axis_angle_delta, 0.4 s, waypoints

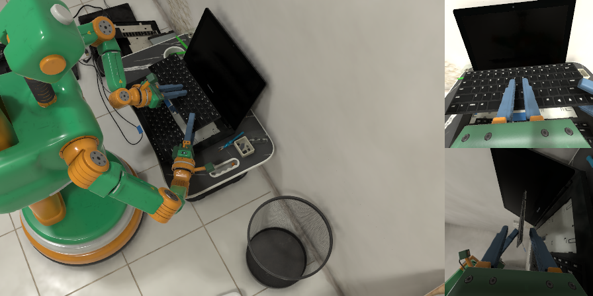R 419 -28 366, 60 79 7, 11 1 -99, 47. L 435 87 378, 88 5 -46, 6 -100 1, 15. Camera 78 -690 1649, 26 37 -89, 87 -48 6

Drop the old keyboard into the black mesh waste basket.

right position: 0.0 0.0 0.0; rotation: -0.63 0.69 -0.36 0.1; gripper: 0.0
left position: 0.0 0.0 0.0; rotation: 0.33 -0.95 -0.02 0.1; gripper: 0.7
